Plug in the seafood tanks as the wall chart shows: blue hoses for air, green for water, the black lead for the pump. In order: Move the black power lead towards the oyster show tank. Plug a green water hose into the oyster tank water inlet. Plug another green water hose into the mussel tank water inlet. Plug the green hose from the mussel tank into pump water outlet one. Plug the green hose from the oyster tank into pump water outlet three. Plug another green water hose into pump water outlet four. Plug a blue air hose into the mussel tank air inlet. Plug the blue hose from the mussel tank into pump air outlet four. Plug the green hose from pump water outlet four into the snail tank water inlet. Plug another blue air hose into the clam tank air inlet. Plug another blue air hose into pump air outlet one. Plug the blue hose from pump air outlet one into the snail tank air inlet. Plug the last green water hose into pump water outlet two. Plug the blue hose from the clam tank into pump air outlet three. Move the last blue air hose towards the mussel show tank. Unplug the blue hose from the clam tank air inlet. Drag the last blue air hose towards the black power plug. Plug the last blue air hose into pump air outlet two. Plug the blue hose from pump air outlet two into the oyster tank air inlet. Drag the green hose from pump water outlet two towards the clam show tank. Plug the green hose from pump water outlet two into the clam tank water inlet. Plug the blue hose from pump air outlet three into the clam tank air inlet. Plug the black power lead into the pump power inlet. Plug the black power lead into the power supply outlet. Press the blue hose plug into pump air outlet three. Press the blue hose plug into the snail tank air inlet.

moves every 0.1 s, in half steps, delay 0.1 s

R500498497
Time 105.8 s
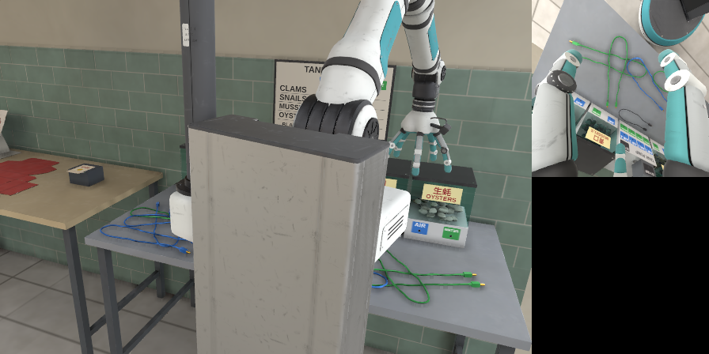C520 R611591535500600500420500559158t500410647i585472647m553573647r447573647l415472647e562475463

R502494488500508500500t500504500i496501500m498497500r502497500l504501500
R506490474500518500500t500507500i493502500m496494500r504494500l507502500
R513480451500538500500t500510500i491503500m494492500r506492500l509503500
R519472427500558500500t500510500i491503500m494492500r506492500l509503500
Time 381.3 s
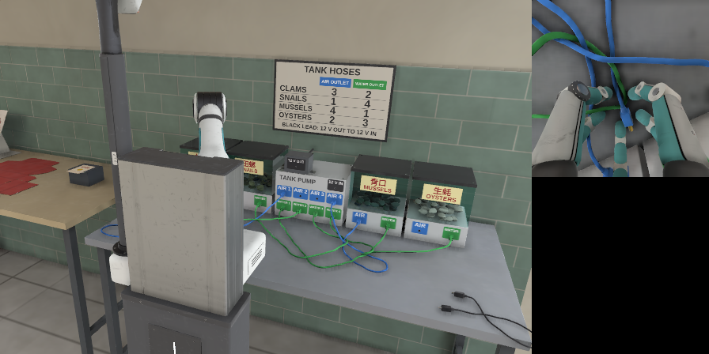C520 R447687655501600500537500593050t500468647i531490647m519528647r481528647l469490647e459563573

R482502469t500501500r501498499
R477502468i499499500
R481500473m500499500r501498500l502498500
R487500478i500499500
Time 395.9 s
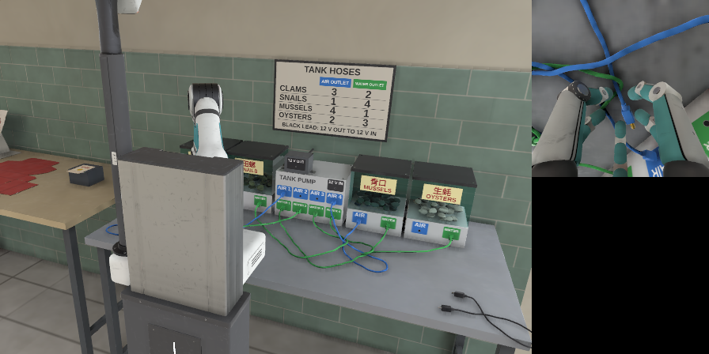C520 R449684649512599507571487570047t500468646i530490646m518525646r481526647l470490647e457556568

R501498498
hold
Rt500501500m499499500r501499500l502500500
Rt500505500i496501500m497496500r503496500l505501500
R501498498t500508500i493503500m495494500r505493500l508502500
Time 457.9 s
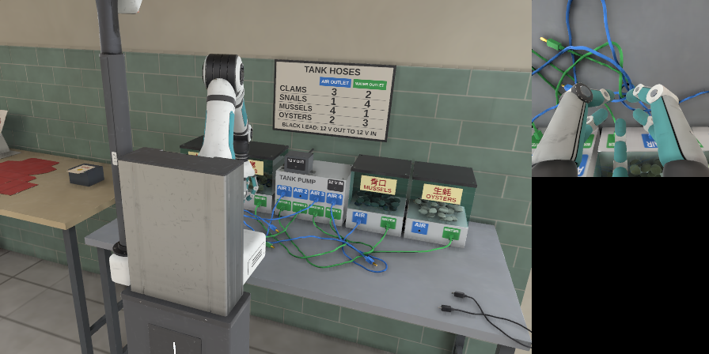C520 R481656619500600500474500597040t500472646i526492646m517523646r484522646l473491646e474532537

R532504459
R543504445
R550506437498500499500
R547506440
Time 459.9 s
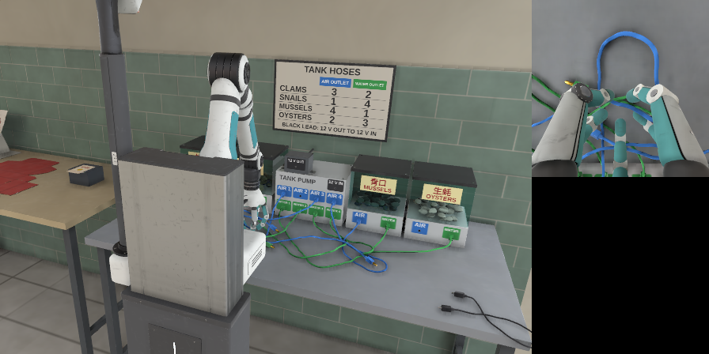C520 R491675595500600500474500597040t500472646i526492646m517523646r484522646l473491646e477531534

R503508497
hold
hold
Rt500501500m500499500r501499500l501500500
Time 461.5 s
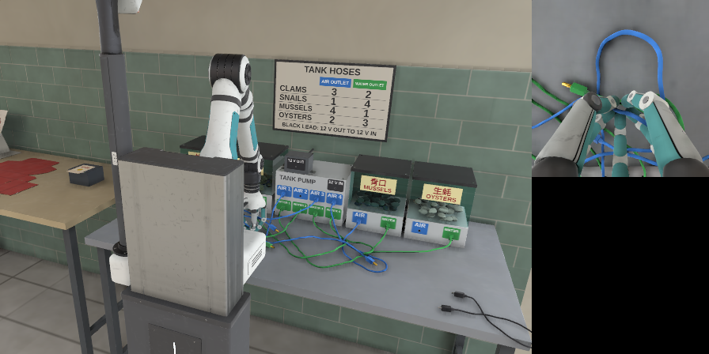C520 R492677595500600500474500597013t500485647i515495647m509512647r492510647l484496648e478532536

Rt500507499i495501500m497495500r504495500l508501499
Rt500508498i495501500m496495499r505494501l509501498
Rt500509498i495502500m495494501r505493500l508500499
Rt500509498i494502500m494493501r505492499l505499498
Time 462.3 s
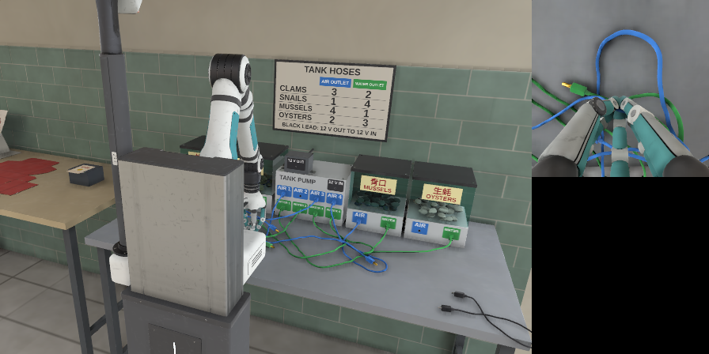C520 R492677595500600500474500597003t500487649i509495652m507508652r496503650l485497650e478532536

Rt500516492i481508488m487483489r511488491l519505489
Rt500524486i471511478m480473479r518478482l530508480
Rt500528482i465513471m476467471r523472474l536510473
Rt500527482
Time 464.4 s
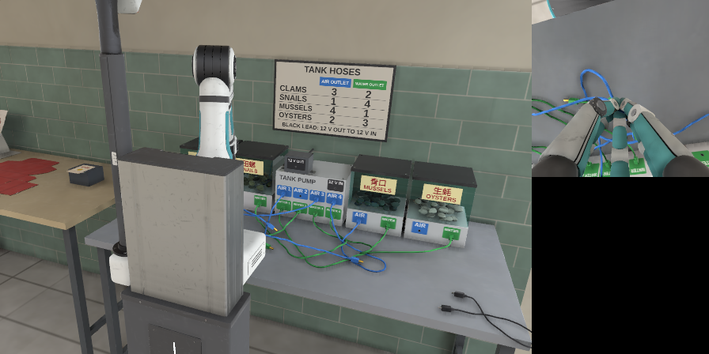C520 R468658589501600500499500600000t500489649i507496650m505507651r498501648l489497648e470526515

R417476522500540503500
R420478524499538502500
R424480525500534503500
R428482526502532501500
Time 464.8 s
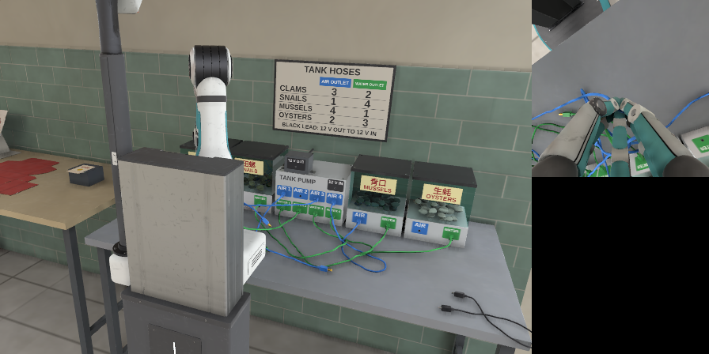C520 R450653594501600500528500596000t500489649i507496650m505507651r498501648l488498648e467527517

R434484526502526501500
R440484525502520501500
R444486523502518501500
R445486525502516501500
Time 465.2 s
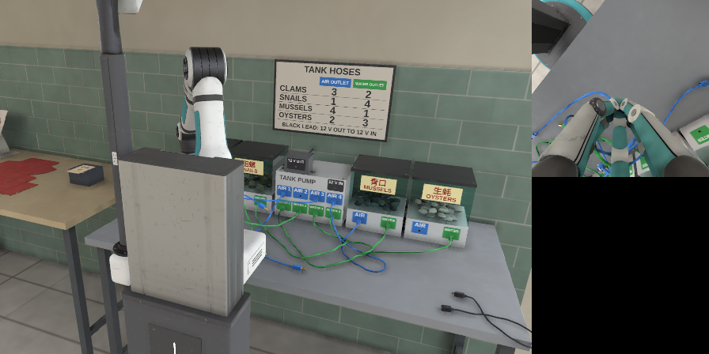C520 R436650600501600500548500588000t500489649i507496650m505508651r498501648l488498648e463528522

R447488526502514501500
R450488526502512501500
R450488526502514501500
R451488524502514501500
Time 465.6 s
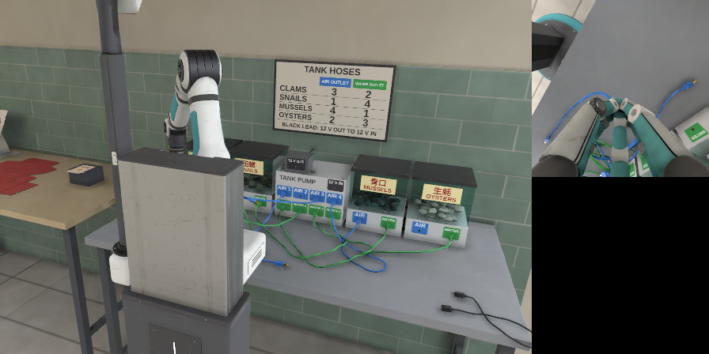C520 R424648606500600500558500581000t500489649i507496650m505507651r498501648l489498648e459530528

R455488522502512501500
R462490518500510500500
R474492512500508500500
R485494508
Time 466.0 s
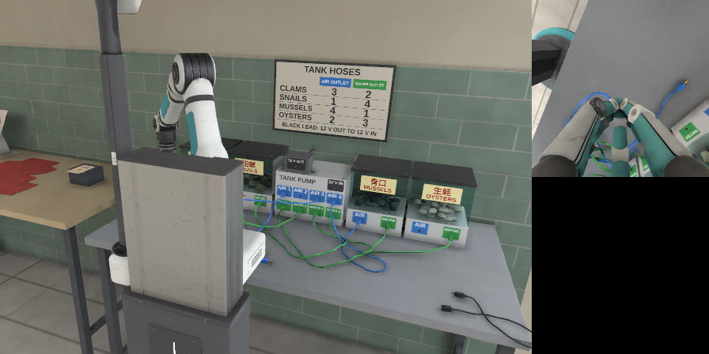C520 R414646611500600500566500575000t500489649i507496650m505507651r498501648l489498648e454532533

R493496502
R498496499502500501500
hold
hold
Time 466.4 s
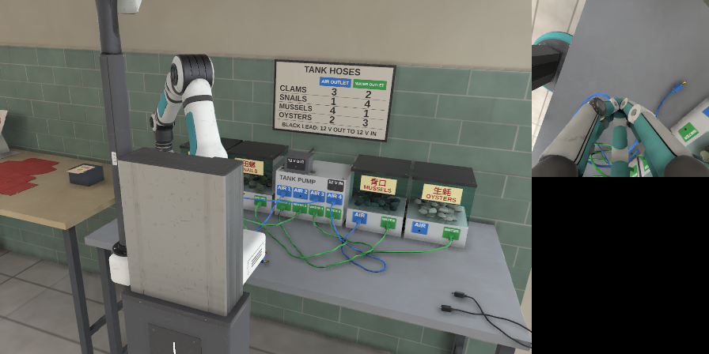C520 R412646613500600500568500573000t500489649i507496650m505507651r498501648l489498648e454533534

hold
hold
hold
hold
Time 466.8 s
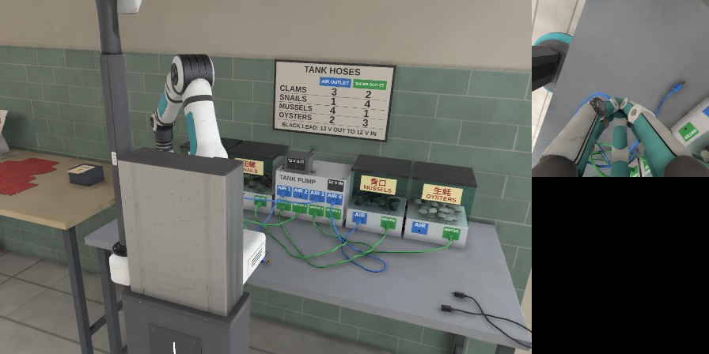C520 R412646613500600500569500573000t500489649i507496650m505507651r498501648l489497648e454533534

R497496495500496500500
R492496491
R487496487501492498500
R484494482501490498500
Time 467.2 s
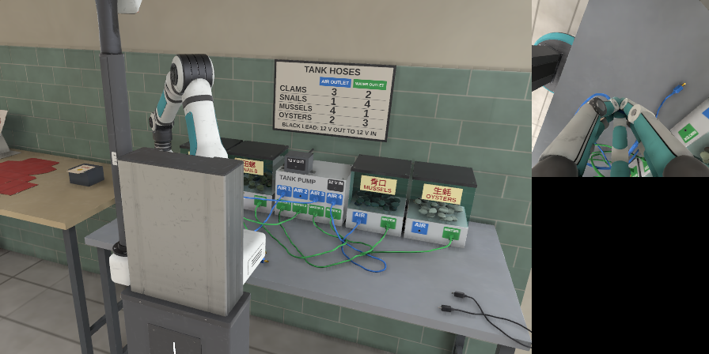C520 R411646612500600500568500574000t500489649i507496650m505507651r498501648l489497648e453533533

R480494478500490500500
R477494478500488500500
R475494477502488501500
R477494475502488501500
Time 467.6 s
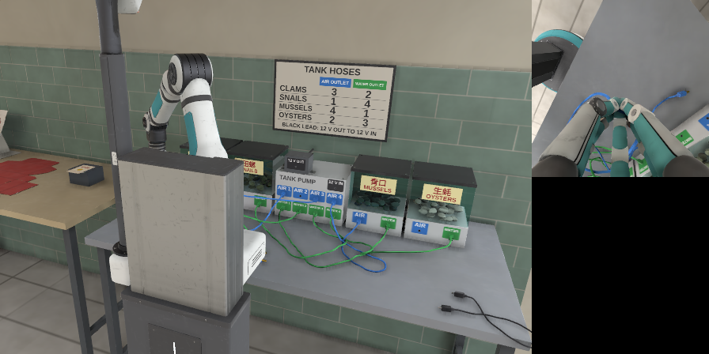C520 R407645608500600500562500578000t500489649i507496650m505508651r498501648l489497648e453532532

R477492475500488500500
R474492478500486500500
R474492478502486501500
R474492478502488501500
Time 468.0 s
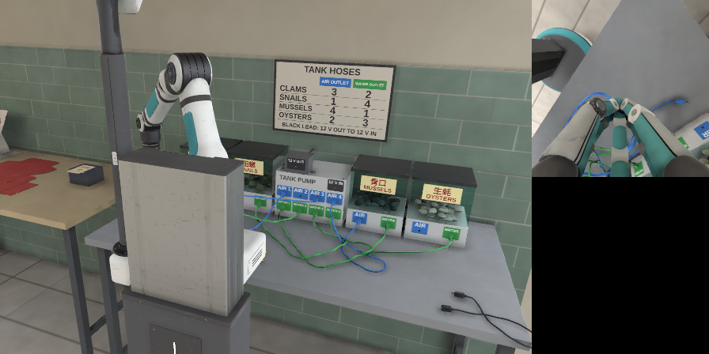C520 R403645603500600500556500583000t500489649i507497650m504509651r498501648l488497648e452532530

R479492482501490498500
R483494489501492498500
R487494494
hold
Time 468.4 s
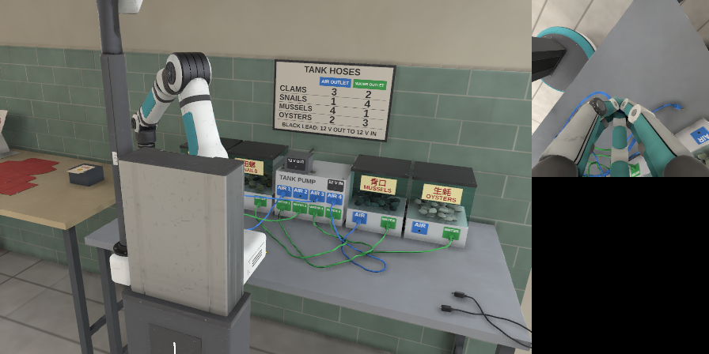C520 R400644601500600500553500585000t500489649i507497650m503510651r498501648l488497648e451531528

hold
hold
hold
hold
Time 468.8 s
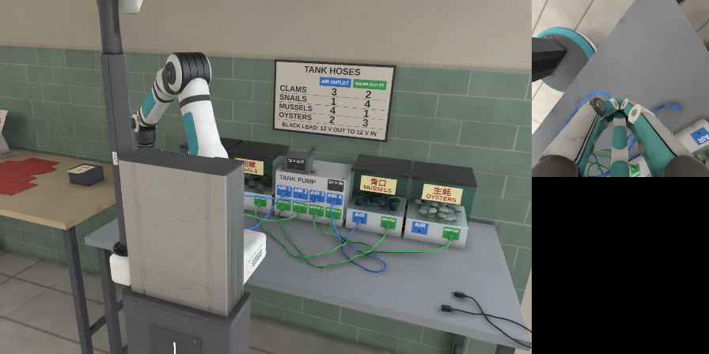C520 R400644600500600500553501585000t500489649i507497650m503510651r498501648l488497648e451531528

hold
hold
hold
hold
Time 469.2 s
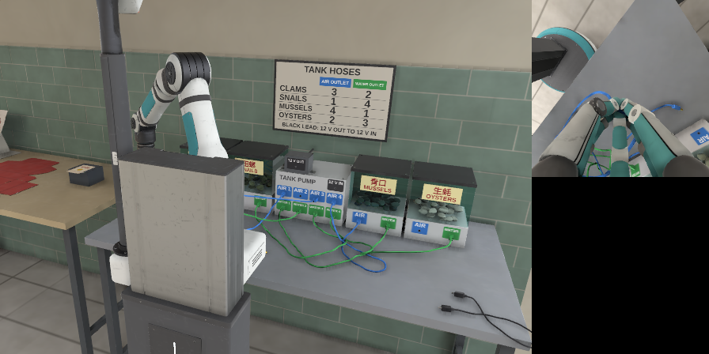C520 R399644600500600500553501585000t500489649i507497650m503510651r498501648l488497648e451531528

hold
R491494495
R487494494
R481492495
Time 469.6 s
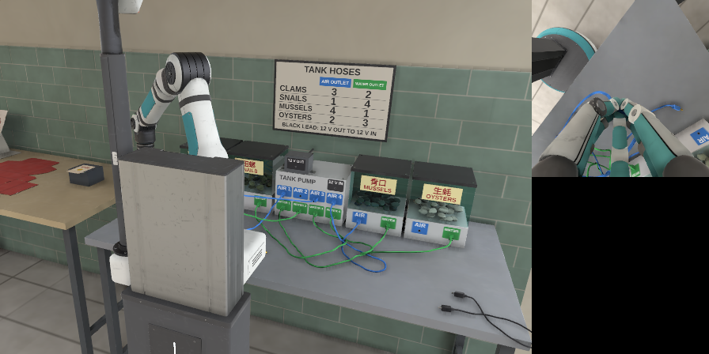C520 R399644600500600499553501585000t500489649i507497650m503510651r498501648l488497648e451531528

R478492495
R477492494
R475492492
R475492492
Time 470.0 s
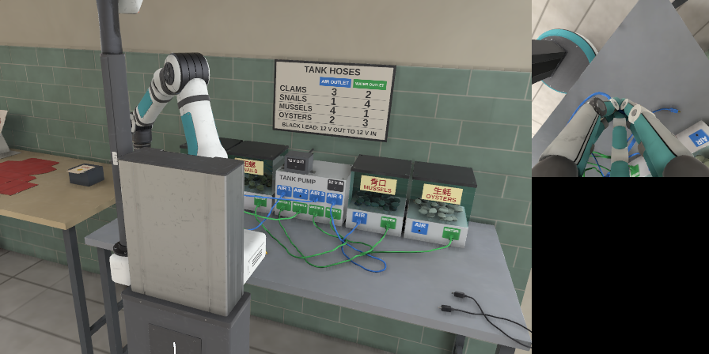C520 R396644599500600499553500585000t500489649i507498650m502510651r498501648l488497648e450532528

R474492494
R475490495
R478490495
R483492496
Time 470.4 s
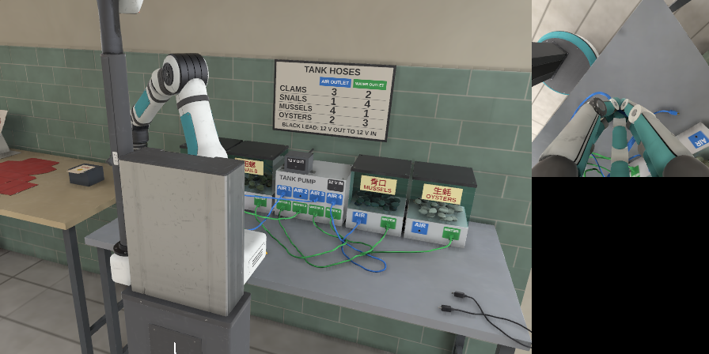C520 R394643599500600499554501584001t500489649i507498650m501512651r498501648l488497648e449532529

hold
hold
R491490498
R503488500m495465478
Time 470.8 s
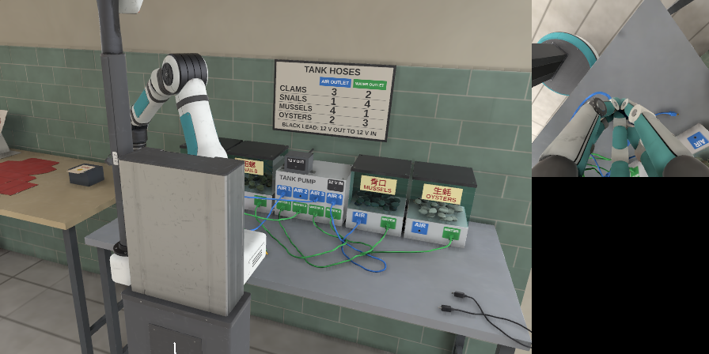C520 R392643598500600499553501585003t500489649i507498650m488511646r498501648l489497648e449532529

R516484500
R527478502
R540470502503494500500
R553464502503492500500
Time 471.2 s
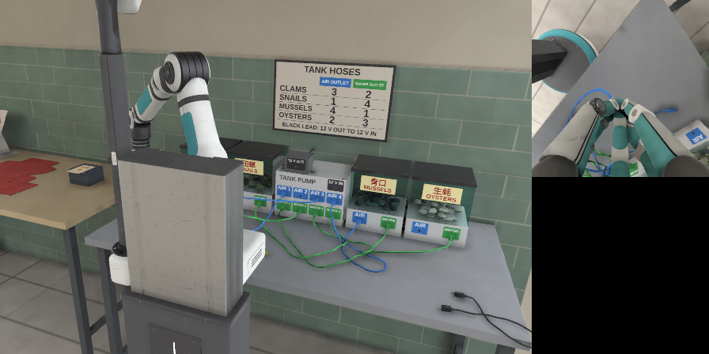C520 R397640599500600500552500585003t500489648i507498650m488511646r499500648l489497648e451531527

R563458506503490500500
R570452509502488501500
R575444510502484501500
R578440510503480500500
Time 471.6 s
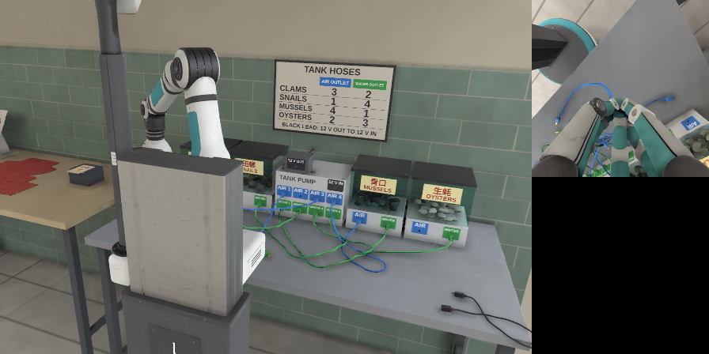C520 R410631601498600502546499589002t500489649i508497650m489511646r499500648l489497648e458528520

R582442508503478497500
R586444507503476497500
R591448503503472497500
R596452497503470497500
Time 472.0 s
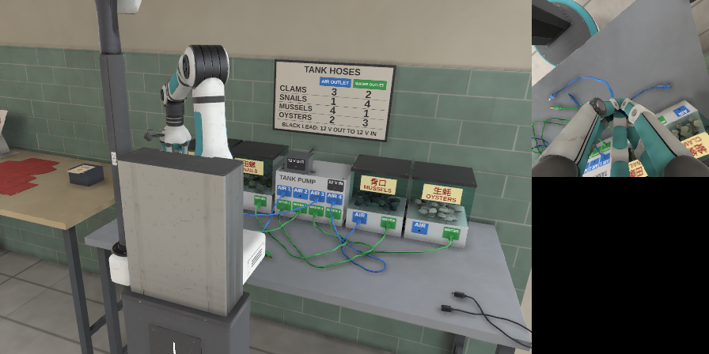C520 R427619603498600504530497595002t500489649i507497650m489511646r499500648l489497648e466526512

R600458493503470497500
R604464488503470497500
R605468486501468496500
R607468485501466496500
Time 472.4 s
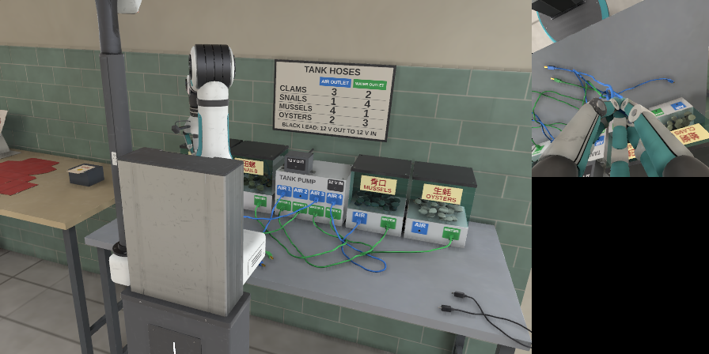C520 R449610601498600505508495600002t500489649i507497650m489511646r499500648l489497648e470525502

R606472482501466496500
R606478476501468496500
R605488471501466496500
R605494468500464494500
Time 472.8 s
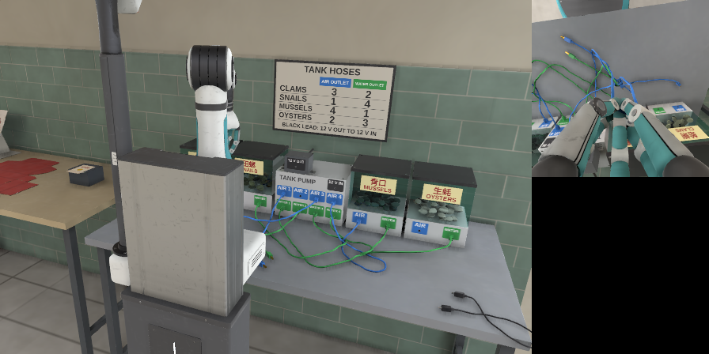C520 R471605597499600506483494598002t500489648i507497650m489511646r499500648l489497648e470526494

R605502462500464494500
R604506457500464494500
R603510455498464493500
R603510455498466493500
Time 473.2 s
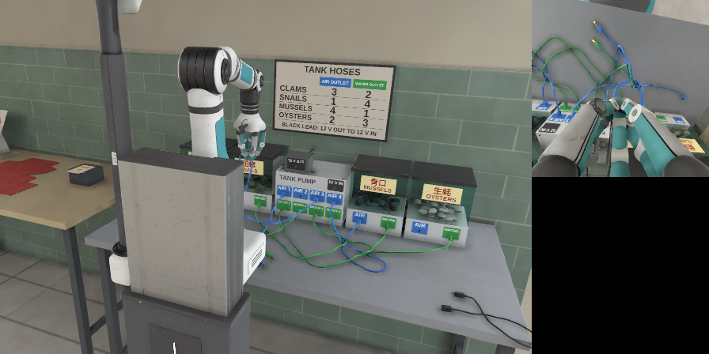C520 R492606589500600506457495590002t500489648i508498650m489510646r499500648l489497648e467526489

R598512454500468494500
R592514452498468496500
R582516452498472496500
R574518449498476496500
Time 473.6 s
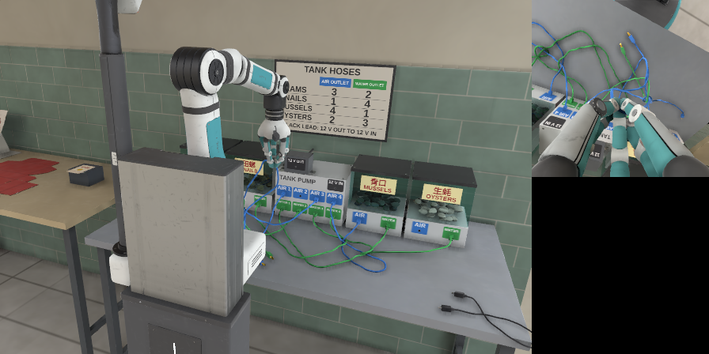C520 R512609580501600505437497577002t500489648i508498650m489510646r498500648l489497648e463526489

R565518447498480496500
R559520448497484497500
R556520448497486497500
R554522448497486497500
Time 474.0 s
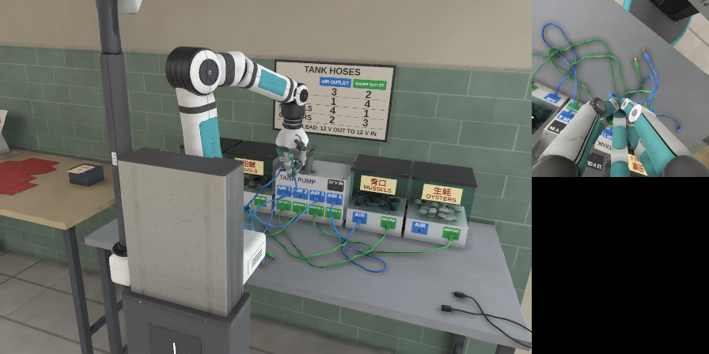C520 R524612570502600504427498568002t500489648i508498650m488510646r498500648l489497648e461526491

R552522447497486497500
R552520447498486499500
R551520449498486499500
R548520452498486499500
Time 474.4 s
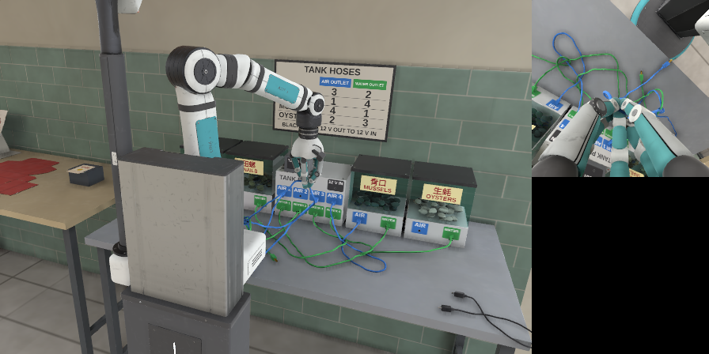C520 R537618557502600503419500559002t500489648i508498650m488510646r498500648l489497648e460526494

R542516459498488499500
R534512469498492499500
R524508478498494499500
R514504486
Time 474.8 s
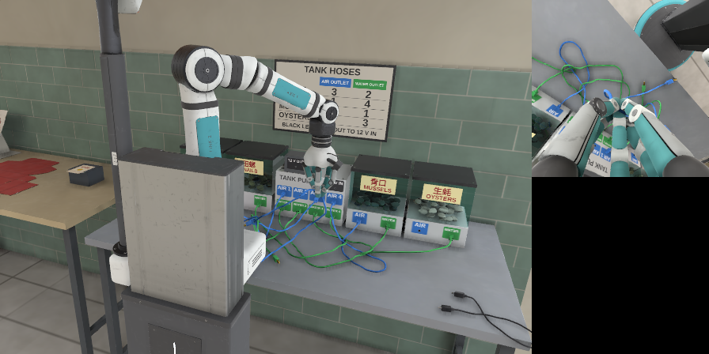C520 R545621549502600503415500552002t500489648i508498650m488510646r498500648l489497648e462526497

R506502492498500499500
R503500497498500499500
hold
hold
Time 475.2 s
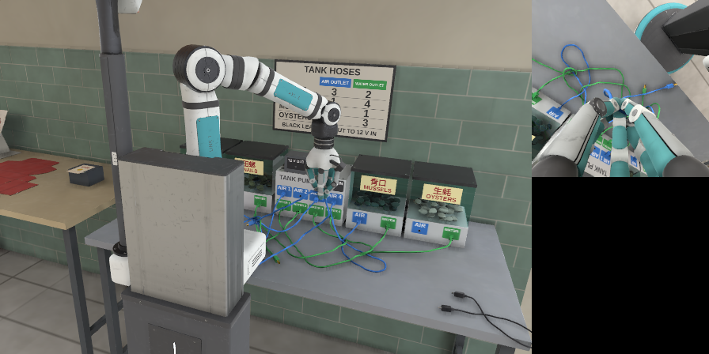C520 R547622548503600502414501552002t500489648i508498650m488510646r498500648l489497648e463526498

hold
hold
R500500500
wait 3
R505498497
R512498492
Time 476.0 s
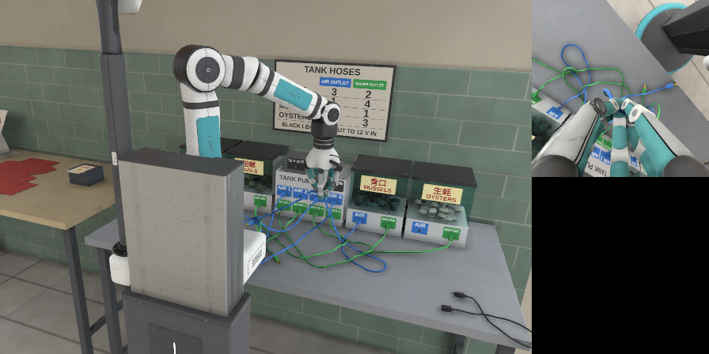C520 R547622548503600502414501552002t500489648i508498650m488510646r498500648l489497648e463526498

R520496485
R524496481
R529494478
R531494476
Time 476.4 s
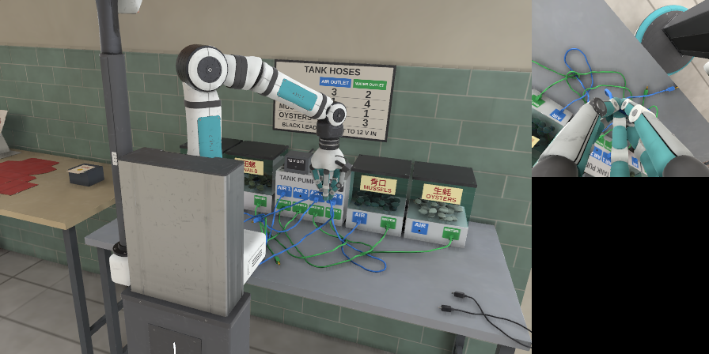C520 R551622545502600502414501552002t500489648i508498650m488510646r498500648l489497648e464525499

R531494476
R532494474
R533494476
R532494477
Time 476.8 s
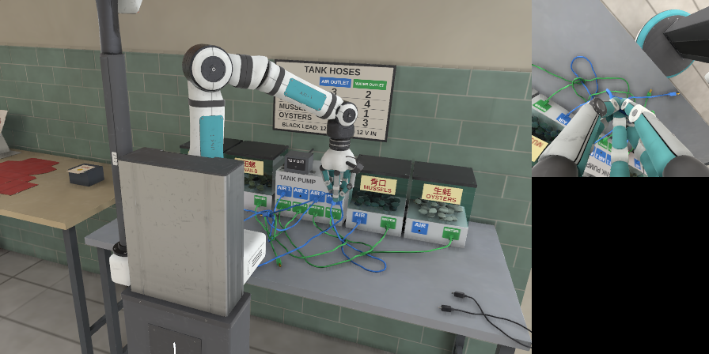C520 R558620540502600502414501552002t500489648i508498650m488510646r498500648l489497648e467525501

R531494476
R531494476
R532494474
R532494474
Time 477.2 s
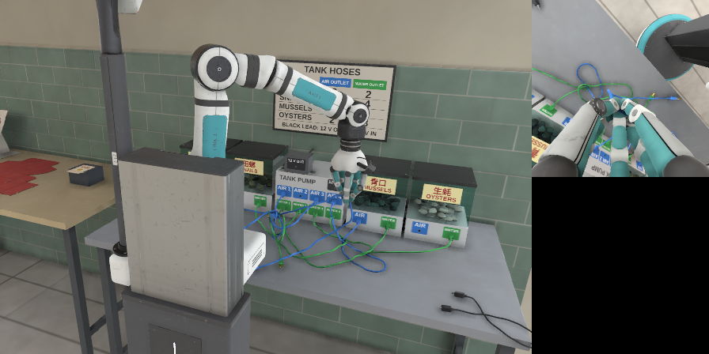C520 R565619535502600502414501552002t500489648i508498650m488510646r498500648l489497648e471525502

R529494478
R525496479
R521496484
R515496489
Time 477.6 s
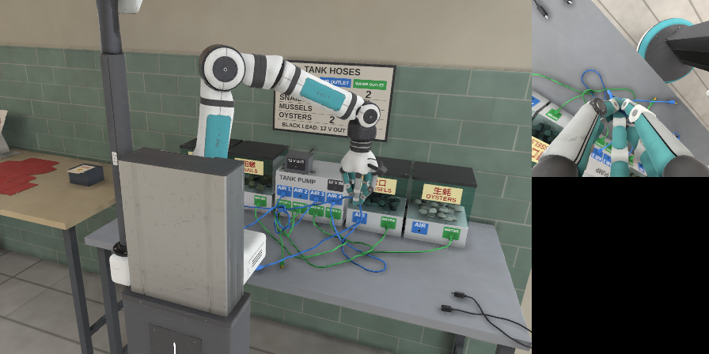C520 R570619530502600502414501552002t500489648i508498650m488510646r498500648l489497648e475525503

hold
hold
hold
hold
